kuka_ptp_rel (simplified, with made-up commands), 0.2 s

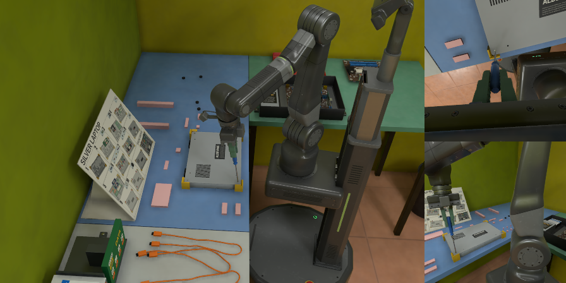R joints -53 9 100 7 77 -129, 282 230 174, -15 -1 -99, 1 -100 1, 13. Torso joints 373. Base. Camera 95 1314 1151, 18 -74 -65, -97 -24 0

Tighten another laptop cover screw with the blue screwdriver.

PTP_REL {A1 0.69, A2 -0.10, A3 0.16, A4 -0.06, A5 0.02, A6 -0.67}
GRIP(4.5)
